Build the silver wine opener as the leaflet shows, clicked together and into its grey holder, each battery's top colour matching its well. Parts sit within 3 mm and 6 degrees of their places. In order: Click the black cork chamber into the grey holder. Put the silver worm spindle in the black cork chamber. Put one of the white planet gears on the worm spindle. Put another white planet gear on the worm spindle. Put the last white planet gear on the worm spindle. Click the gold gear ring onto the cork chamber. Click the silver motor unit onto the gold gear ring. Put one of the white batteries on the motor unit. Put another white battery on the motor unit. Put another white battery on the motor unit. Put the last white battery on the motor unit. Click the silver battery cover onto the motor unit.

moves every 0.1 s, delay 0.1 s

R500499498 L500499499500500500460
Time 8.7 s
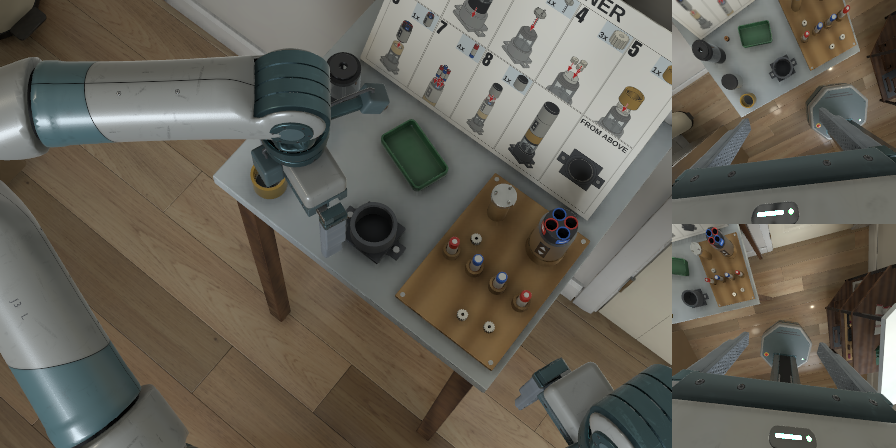C570 R552732271500600500551500414128e592679197 L485755347500600499551500414128e401693337

R502499488 L501502507500499500460
R505498472 L504508521500496500460
R509498454 L507514537500493500486
R512498441e521500449 L510520550501491500500
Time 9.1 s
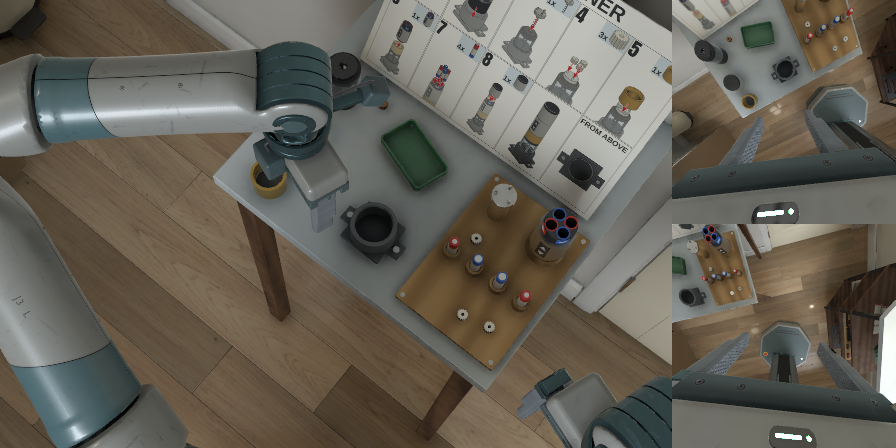C570 R553732268500600500551500414128e593679195 L486756351500600499553499415074e401694338

R513498438 L511523559501490500500
R511499443 L512525564501490500500
R508500456 L512526566501489500500
R505501471 L512527567501489500500
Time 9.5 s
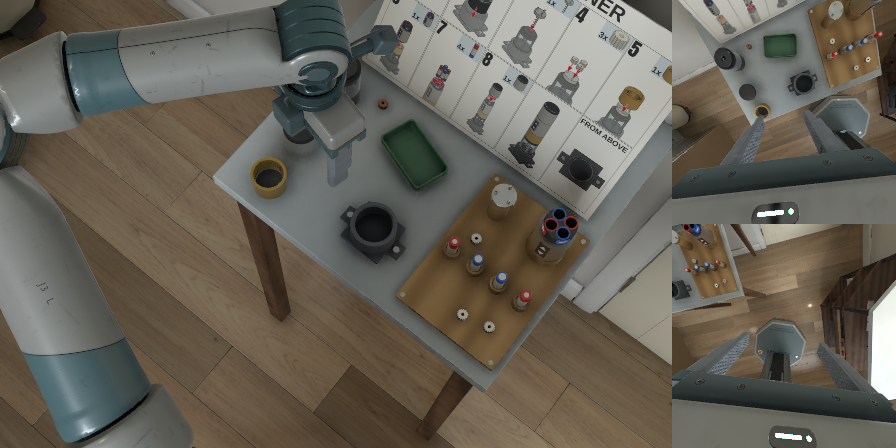C570 R557731250500600501551501414128e599679179 L489763368500600499561499421074e407696342

R503501483 L512527567502489500500
L512527567502489500500
L512526565502489499500
L511526563502489499500
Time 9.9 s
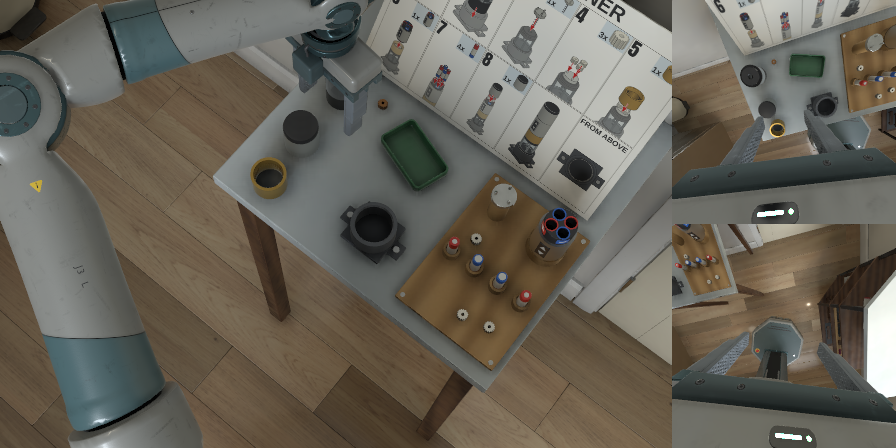C570 R558732245500600500551500414128e602680173 L493771389499600499570500429074e417698348

L510523557502491499500
L509520549502493499500
L507515536
L505510523
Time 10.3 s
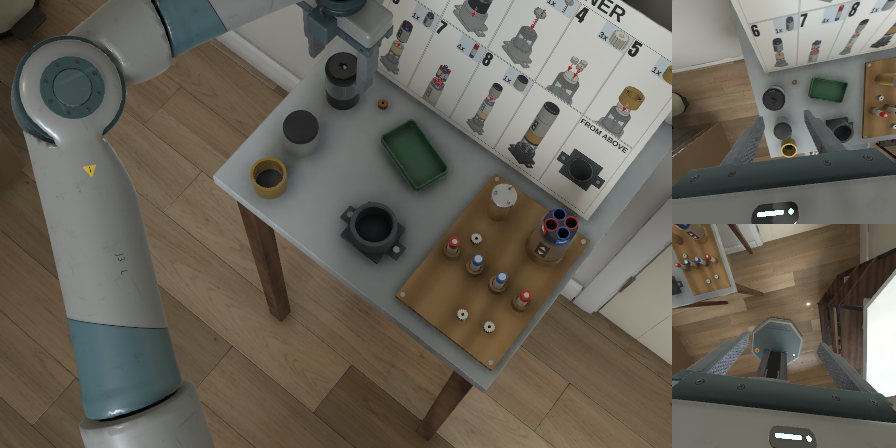C570 R558732245500600500551500414128e602680173 L496779407500600499577500436074e429699353

L503504512
L501501505
hold
hold
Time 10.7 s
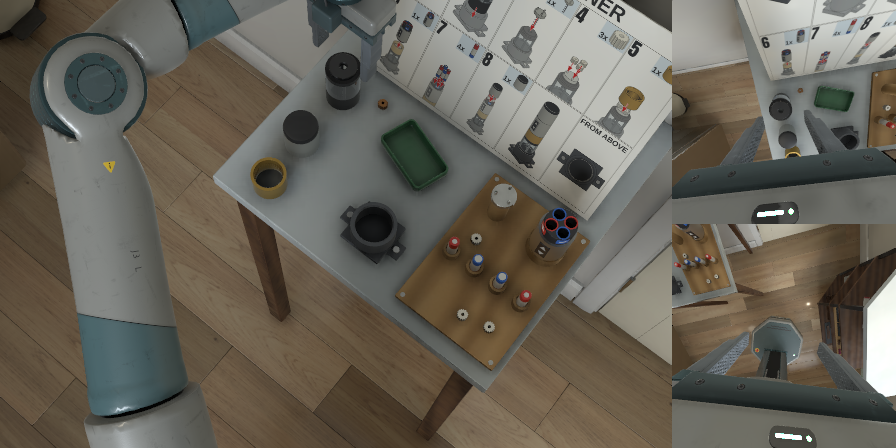C570 R558732245500600500551500414128e602680173 L497781411500600500577500436074e433701355

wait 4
R499498497 L499497497
hold
hold
hold
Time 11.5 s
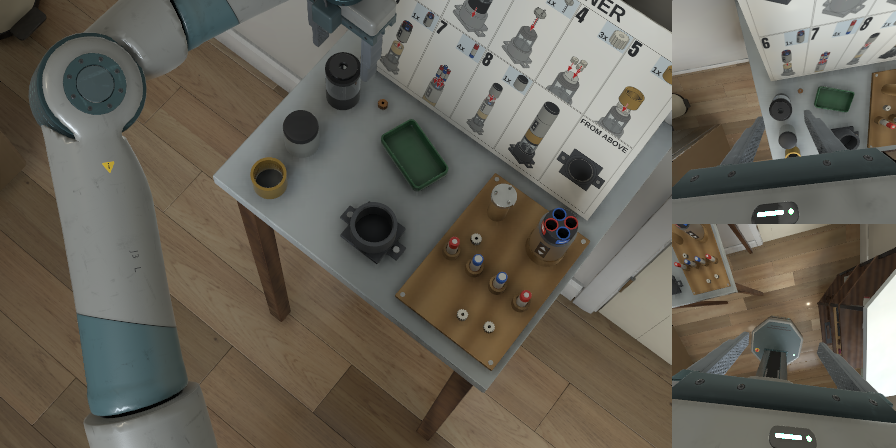C570 R558732244500600500551500414128e602680173 L497781411500600500577500437074e433701355

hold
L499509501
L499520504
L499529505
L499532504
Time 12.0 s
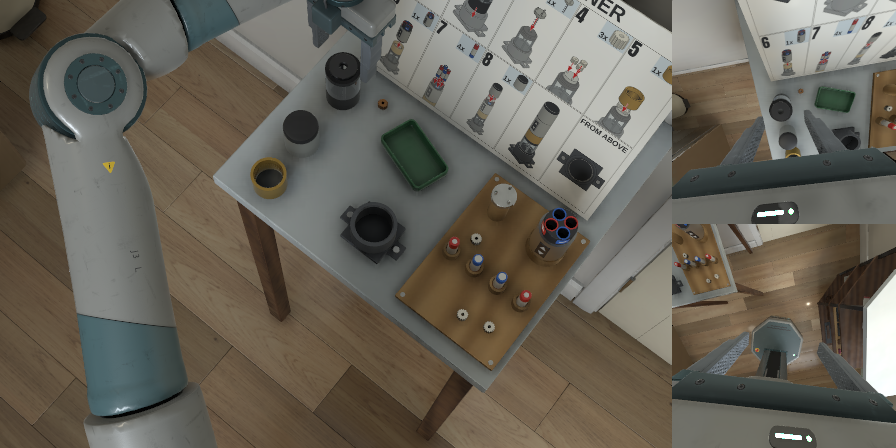C570 R558731244500600500551500414128e602680173 L497783411500600500577500436074e433702355

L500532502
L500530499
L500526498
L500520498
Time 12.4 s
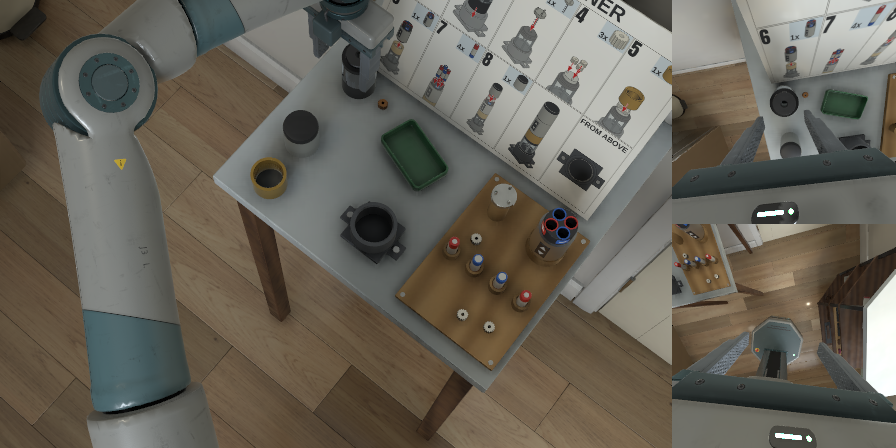C570 R558731244500600500551500414128e602680173 L497793413500600500577500437074e435706357

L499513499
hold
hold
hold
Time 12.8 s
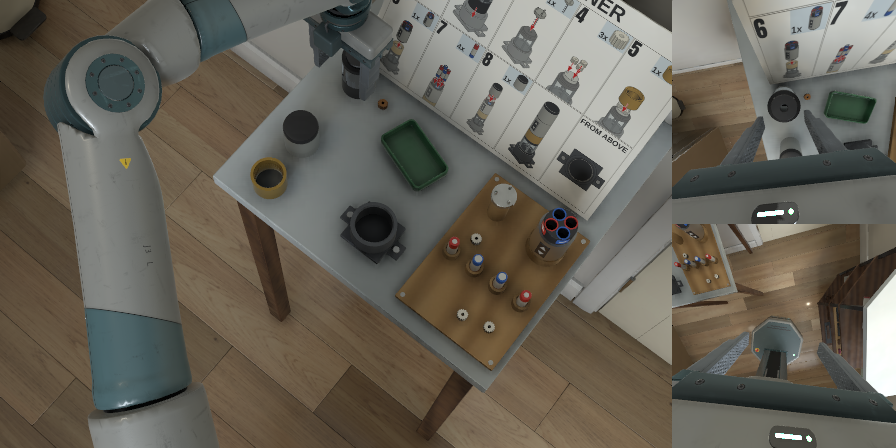C570 R558731244500600500551500414128e602680173 L497799413500600500577500437074e435708358

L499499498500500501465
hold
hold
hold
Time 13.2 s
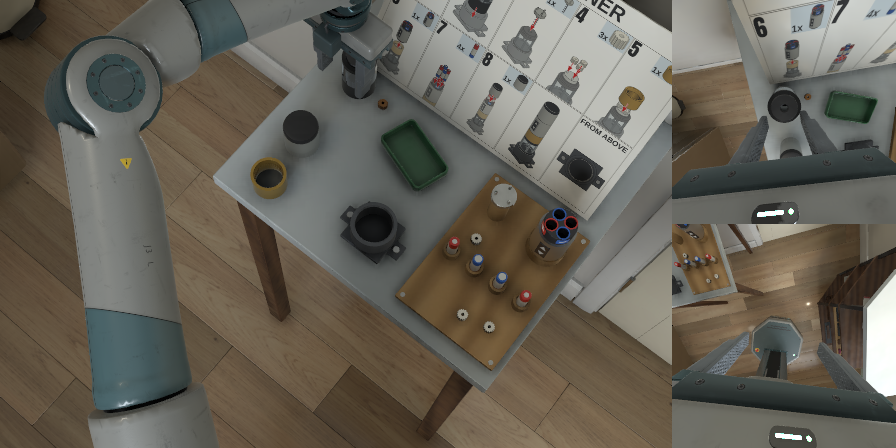C570 R558731244500600500551500414128e602680173 L497799413500600500577500437044e435708358

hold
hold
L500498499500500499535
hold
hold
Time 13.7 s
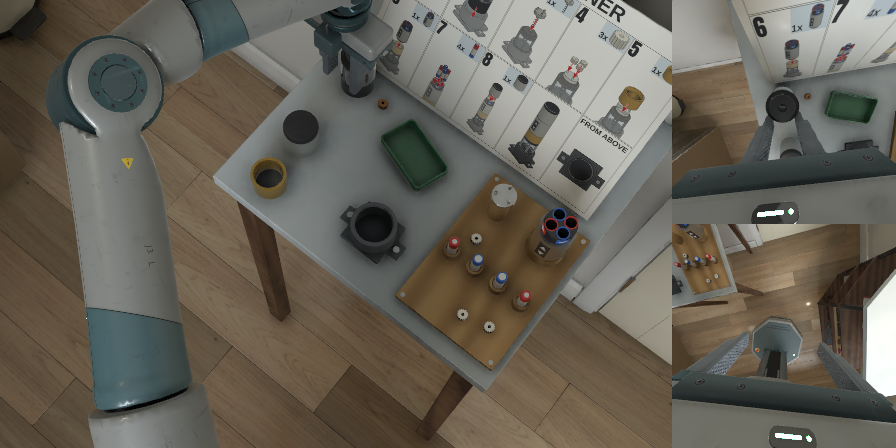C570 R558731244500600500551500414128e602680173 L497799413500600500577500437041e435708358

hold
L499492498
L499481498
L499469498
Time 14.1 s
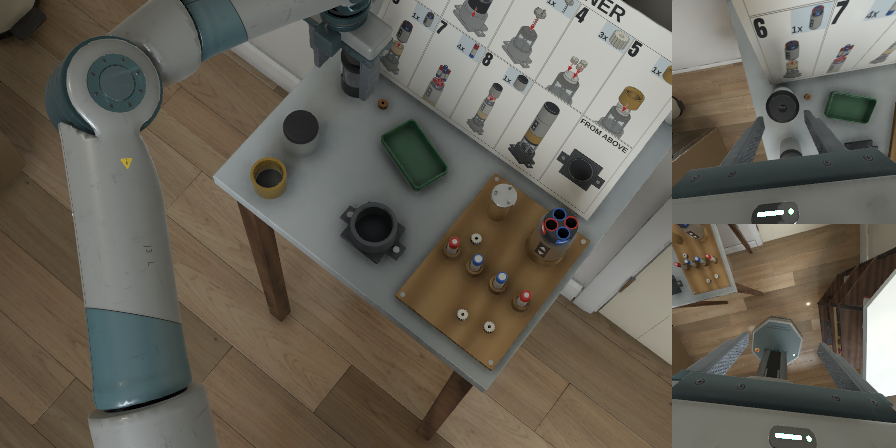C570 R558731244500600500551500414128e602680173 L497799413500600500577500437074e435708358

L500460498
L500459498
L500464498
L499473498
